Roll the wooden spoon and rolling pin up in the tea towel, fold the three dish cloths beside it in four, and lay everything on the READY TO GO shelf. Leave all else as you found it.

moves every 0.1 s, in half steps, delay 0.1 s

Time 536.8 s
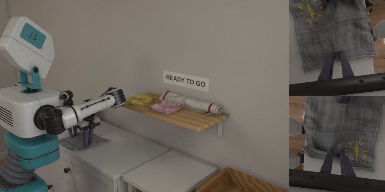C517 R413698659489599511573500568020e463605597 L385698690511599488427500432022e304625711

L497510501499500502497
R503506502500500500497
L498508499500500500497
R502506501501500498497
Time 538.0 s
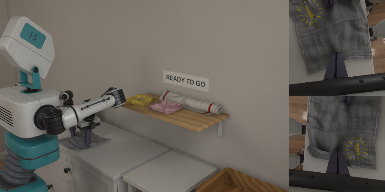C517 R413698659489599511573500568002e464605597 L385698690511599489427500432003e304625711

hold
hold
L498510499
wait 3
R504496498
R508492491
R511486485
R514484483
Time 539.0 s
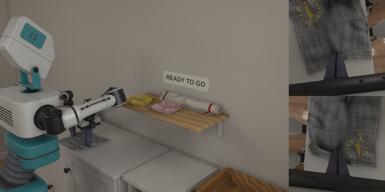C517 R414697658489599511573500568002e464604596 L385698690511599489427500432003e304625711

R516490479
R517498478
R515504481
R511506485
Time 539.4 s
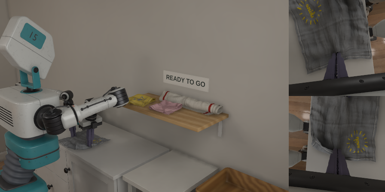C517 R417695653489599511573500568002e467603591 L385698690511599489427500432003e304625711

R507506492
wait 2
R500500500
R500500500500500500534
hold
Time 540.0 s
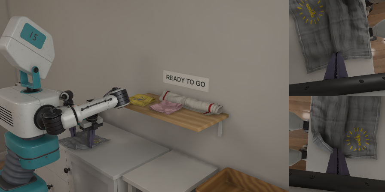C517 R418696652489599511573500568002e469603589 L385698690511599489427500432003e304625711

hold
hold
hold
hold
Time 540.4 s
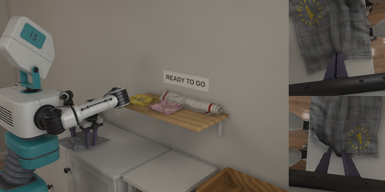C517 R418696652489599511573500568036e469603589 L385698690511599489427500432003e304625711

hold
hold
R500488500
R499474502
R500470504
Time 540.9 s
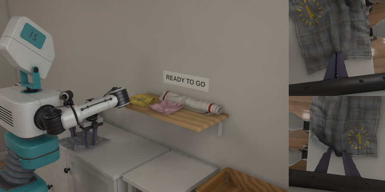C517 R418694652489599512573500568036e469602588 L385698690511599489427500432003e304625711

R499474506
R492484518
R484496528
R482502531
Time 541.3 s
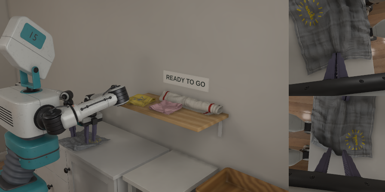C517 R417689655489599511573500568036e468600589 L385698690511599489427500432003e304625711

R486502529
R493500517
R497500505
hold
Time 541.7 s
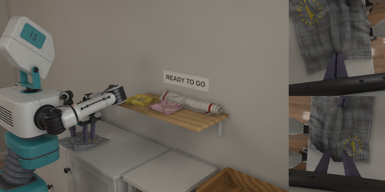C517 R414689659489599511573500568036e465601594 L385698690511599489427500432003e304625711

hold
R499510502
R498518503
R498528503
R497532505501500498500
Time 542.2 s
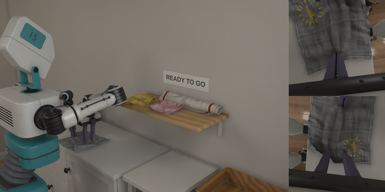C517 R414692660489599511573500568036e465602595 L385698690511599489427500432003e304625711

R497528505
R498522503
hold
hold
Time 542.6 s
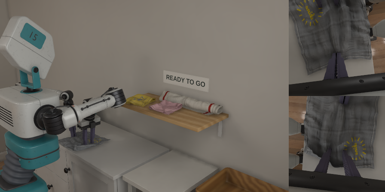C517 R413697660490599512573500568036e464605597 L385698690511599489427500432003e304625711

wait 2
R500502500
R500504500
R500506500
R500506500
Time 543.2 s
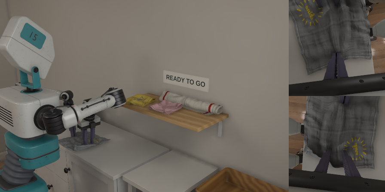C517 R413698660490599512573499568036e464605597 L385698690511599489427500432003e304625711

hold
R501504503
hold
R500504500
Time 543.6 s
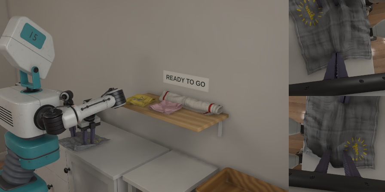C517 R413698660490599512573499568036e464606597 L385698690511599489427500432003e304625711

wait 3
R500506500
hold
R500508500
hold
hold
R500506500500500500497
hold
R500508500
hold
R502508501500500500497
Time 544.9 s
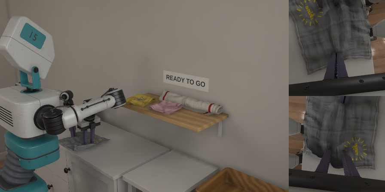C517 R413698660490599512573500568033e464606597 L385698690511599489427500432003e304625711

R502506501
R502506501500500500497
hold
R502508501500500500497
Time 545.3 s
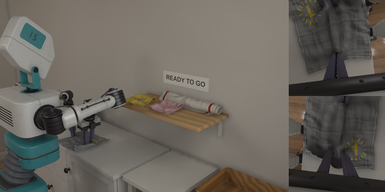C517 R413698660489599512573500568028e464606597 L385698690511599489427500432003e304625711

hold
R500506500500500500497
hold
R502508501500500500497
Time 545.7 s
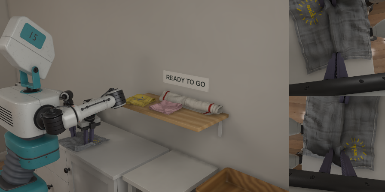C517 R413698660489599512573500568023e464606597 L385698690511599489427500432003e304625711

hold
R503506499500500500497
hold
R501508498498500499497
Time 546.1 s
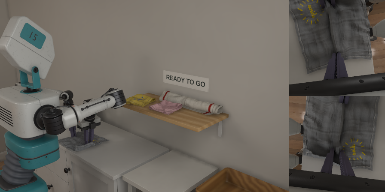C517 R413698660489599512573500568018e464606597 L385698690511599489427500432003e304625711

hold
R500508500500500500497
hold
R501508498500500500497
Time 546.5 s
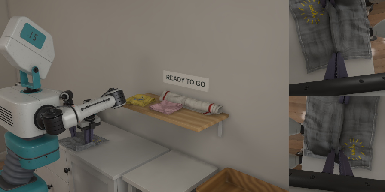C517 R413698660490599512573499568013e464606597 L385698690511599489427500432003e304625711

hold
R503508499498500499497
hold
R501508498500500500497
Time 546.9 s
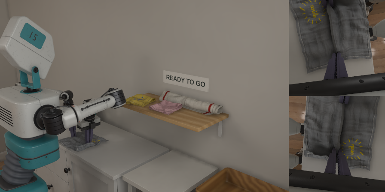C517 R413698660490599512573499568006e464606597 L385698690511599489427500432003e304625711

hold
R501510498
hold
hold
R501508498
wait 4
R501496498 L497496501
R501482498 L496482500
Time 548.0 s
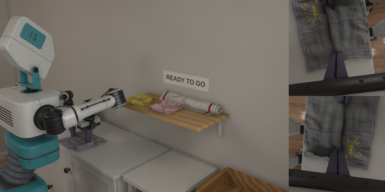C517 R413698660490599512573499568002e464606597 L385698690511599489427500432003e304625711

R499460497501500498500 L497460498501500498497
R496446495 L495446497
R495444493502500497500 L493444496501500498500
R495444493502500497500 L493446496502500497507
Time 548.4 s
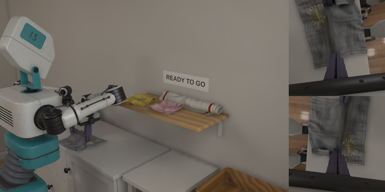C517 R413689660491599513573498568002e464601595 L384689690511599490427501432003e302622711

R493446492505500496500 L492446491505498496500
R491448488505500496500 L488446489507498495500
R488448484506498494500 L486448485506500494500
R485448482506498494500 L482450483505500496500
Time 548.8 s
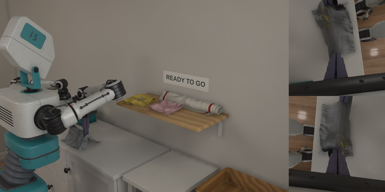C517 R411677657494598517573493568002e464594592 L382677687516599494428507431002e299618710

R482450478504500493500 L481450480505498496500
R483452477503500495500e489458487 L481452477505498496500
R484462479502498497500 L481462480504500498500
R487474486502498497500 L486474485504500498500
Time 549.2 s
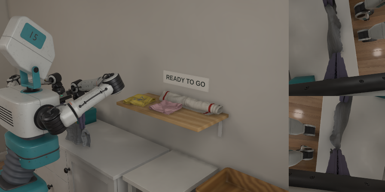C517 R407666653498598520572487569002e462585589 L377666683520598497428512431002e295614709

R495488493501500498500 L493488492
hold
R500500500
L499500502
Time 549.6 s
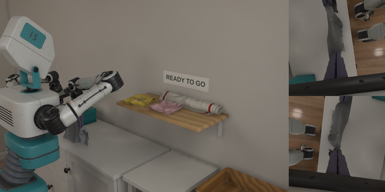C517 R406664651499598521571486569002e461582588 L376664681520598498429514431002e294613709

hold
hold
hold
hold
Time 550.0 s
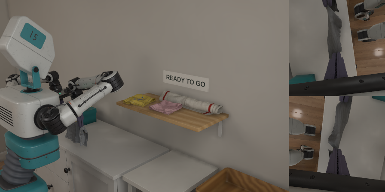C517 R406664651499598521571486569002e461583588 L376664681520598498429514431002e294613709

hold
hold
hold
hold
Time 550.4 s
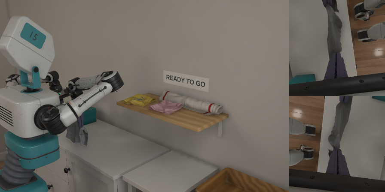C517 R406664651499598521571486569002e461583588 L376664681520598498429514431002e294613709

hold
hold
hold
hold
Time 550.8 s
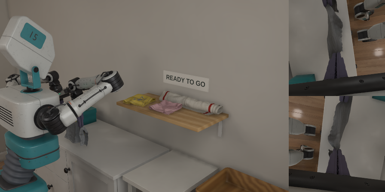C517 R406664651499598521571486569002e461583588 L376664681520598498429514431002e294613709

hold
hold
hold
hold
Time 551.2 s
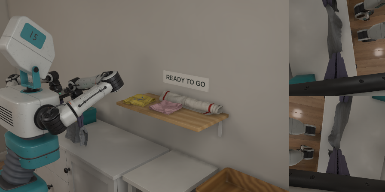C517 R406664651499598521571486569002e461583588 L376664681520598498429514431002e294613709

hold
hold
hold
hold
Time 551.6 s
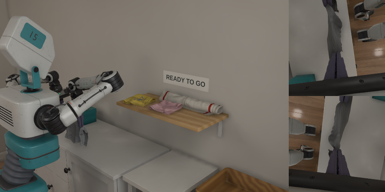C517 R406664651499598521571486569002e461583588 L376664681520598498429514431002e294613709

hold
hold
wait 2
R500508500 L500508500
R500518500503500499500 L501518503
